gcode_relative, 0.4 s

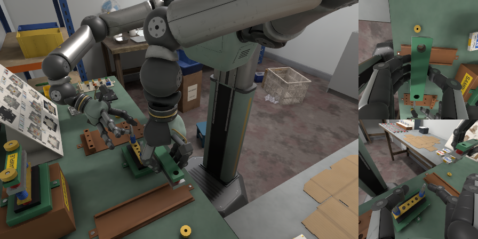R 500 37 172, -54 73 -43, 74 65 17, 39, tips 0 -29 145, 23 100 132, 0 28 147, -23 103 129. L 529 268 203, 0 1 -100, 98 -21 -1, 25, tips 0 22 145, 23 -21 146, 0 -21 146, -23 -21 146. Base. Camera 750 564 600, -54 -61 -58, -75 66 0

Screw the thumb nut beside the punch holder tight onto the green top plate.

T1 G91 G1 X-12.4 Y-57.0 Z10.2 A-15.8 B-28.7 C21.2 S39.7
T2 G91 G1 X-0.1 Y-0.5 Z0.2 A0.0 B0.0 C0.0 S10.7
